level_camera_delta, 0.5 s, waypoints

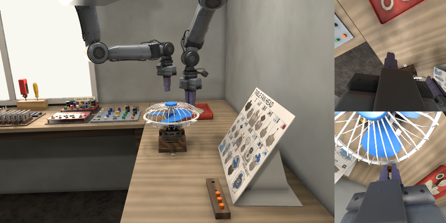R 97 301 1230, 0 100 0, -71 0 71, 12. L -9 266 1451, 0 100 -1, 81 0 -59, 0. Base. Camera 473, -1 26 97, 100 4 0

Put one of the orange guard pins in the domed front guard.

R500506500501501500488 L500500500500499501500 B500500500
